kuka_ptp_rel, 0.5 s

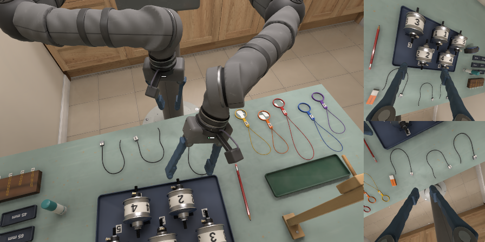R joints 91 16 -89 93 -125 111 -129, 505 2 176, -1 0 -100, -17 -99 0, 31. L joints 79 19 -76 67 -126 84 -151, 712 38 154, 28 -32 -91, 9 -93 35, 96. Camera 912 18 685, -55 2 -83, 11 99 -4

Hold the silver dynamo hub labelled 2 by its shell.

R: PTP_REL {A1 -0.43, A2 -0.68, A3 -0.21, A4 -1.18, A5 -0.15, A6 -0.53, A7 -0.02}
L: PTP_REL {A1 -2.64, A2 -4.88, A3 0.11, A4 -10.05, A5 1.18, A6 -4.77, A7 -4.01}
